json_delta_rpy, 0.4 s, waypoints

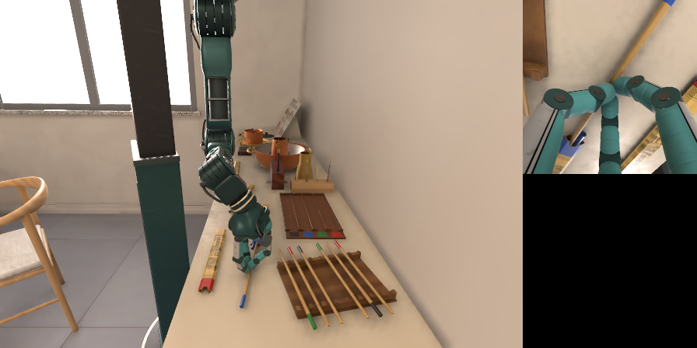R 46 -315 23, 0 -1 -100, -85 53 0, 2, tips 0 -3 150, 11 6 154, -11 6 154. Base. Camera -169 -821 460, 41 84 -35, 90 -43 1

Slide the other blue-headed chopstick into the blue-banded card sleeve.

{"arm": {"position": {"x": 3.2, "y": 5.6, "z": -0.2}, "grip": 0.00, "thumb": {"thumb_x": 0.0, "thumb_y": 16.9, "thumb_z": -11.0}, "index": {"index_x": -9.1, "index_y": -5.0, "index_z": -5.1}, "middle": {"middle_x": 9.8, "middle_y": -4.9, "middle_z": -5.4}}, "base": {"forward": -0.3, "left": 0.0, "turn_left": 0.0}}
